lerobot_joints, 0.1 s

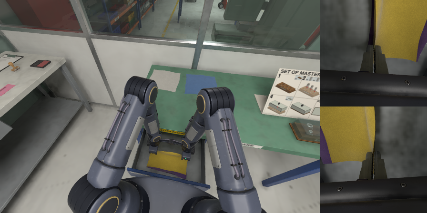R joints -26 72 -17 110 -28 6 -41, 376 -84 737, 0 -1 -100, 100 -2 0, 2. L joints -21 71 -16 111 -39 6 -38, 379 103 738, 0 0 -100, -100 2 0, 2. Torso joints 576. Base. Head 10 50. Camera 50 13 1586, 63 11 -77, 17 -98 0
{"right_j1.pos": -25.7, "right_j2.pos": 72.3, "right_j3.pos": -17.2, "right_j4.pos": 109.9, "right_j5.pos": -28.3, "right_j6.pos": 6.1, "right_j7.pos": -41.0, "right_grip.pos": 2, "left_j1.pos": -21.2, "left_j2.pos": 70.7, "left_j3.pos": -16.4, "left_j4.pos": 110.6, "left_j5.pos": -38.6, "left_j6.pos": 5.9, "left_j7.pos": -37.8, "left_grip.pos": 2, "t1.pos": 576.2, "forward.pos": 0.0, "left.pos": 0.0, "turn_left.pos": 0.0, "pan.pos": 10.0, "tilt.pos": 50.0}

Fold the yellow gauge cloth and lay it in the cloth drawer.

{"right_j1.pos": -24.5, "right_j2.pos": 74.1, "right_j3.pos": -16.9, "right_j4.pos": 107.3, "right_j5.pos": -28.5, "right_j6.pos": 6.6, "right_j7.pos": -41.3, "right_grip.pos": 0, "left_j1.pos": -19.9, "left_j2.pos": 72.4, "left_j3.pos": -15.9, "left_j4.pos": 108.0, "left_j5.pos": -38.9, "left_j6.pos": 6.5, "left_j7.pos": -38.2, "left_grip.pos": 0, "t1.pos": 576.3, "forward.pos": 0.0, "left.pos": -0.1, "turn_left.pos": 0.0, "pan.pos": 10.0, "tilt.pos": 50.0}
